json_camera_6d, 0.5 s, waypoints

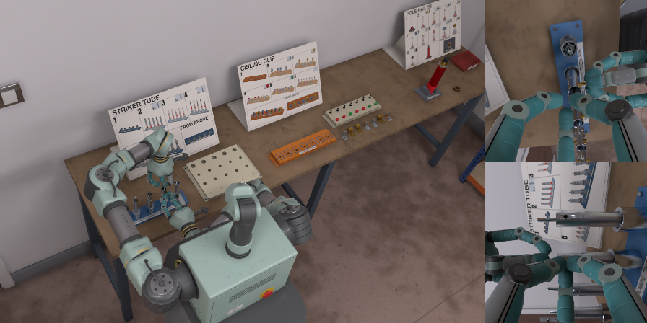R -273 128 1887, -52 -70 49, -52 71 47, 0, tips 0 -8 146, 7 4 147, -7 4 147. L -299 77 1874, -11 62 78, 80 52 -30, 10, tips 0 13 147, 11 -6 146, -11 -6 147. Base. Camera 1687, 11 -62 -78
{"right": {"position": [-0.273, 0.128, 1.887], "rotation": [0.677, 0.013, 0.735, -0.524, 0.710, 0.470], "gripper": 0.000, "thumb": [0.000, -0.008, 0.146], "index": [0.007, 0.004, 0.147], "middle": [-0.007, 0.004, 0.147]}, "left": {"position": [-0.299, 0.077, 1.874], "rotation": [0.586, -0.590, 0.556, 0.802, 0.518, -0.296], "gripper": 0.010, "thumb": [0.000, 0.013, 0.147], "index": [0.011, -0.006, 0.146], "middle": [-0.011, -0.006, 0.147]}, "base": [0.000, 0.000, 0.000]}

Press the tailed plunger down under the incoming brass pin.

{"right": {"position": [-0.276, 0.124, 1.890], "rotation": [0.678, 0.013, 0.735, -0.524, 0.710, 0.470], "gripper": 0.000, "thumb": [0.000, -0.004, 0.144], "index": [0.002, 0.001, 0.144], "middle": [-0.002, 0.001, 0.144]}, "left": {"position": [-0.300, 0.077, 1.874], "rotation": [0.593, -0.586, 0.552, 0.797, 0.524, -0.300], "gripper": 0.010, "thumb": [0.000, 0.014, 0.147], "index": [0.011, -0.007, 0.147], "middle": [-0.011, -0.007, 0.147]}, "base": [0.000, 0.000, 0.000]}
